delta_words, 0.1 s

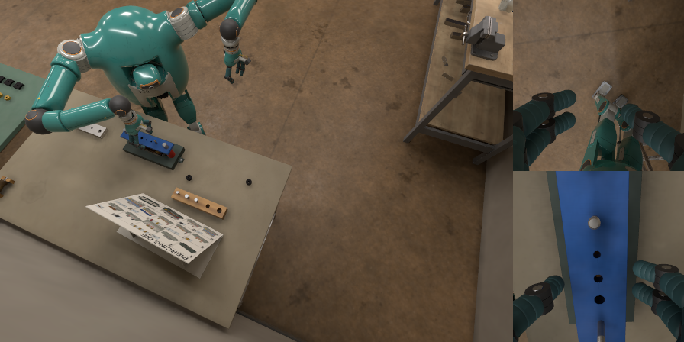R -523 1012 608, -2 100 1, -37 0 -93, 63, tips 0 -41 145, 12 39 146, -12 39 147. L -117 915 868, 0 100 0, -53 0 -85, 41, tips 0 30 146, 12 -29 147, -12 -29 147. Base. Camera 1983, -2 92 40, 100 2 0

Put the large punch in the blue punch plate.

R up 9 open 1t500500500i500501500m500501500 L right 0 close 1t500500500i500499500m500500500 B500500500
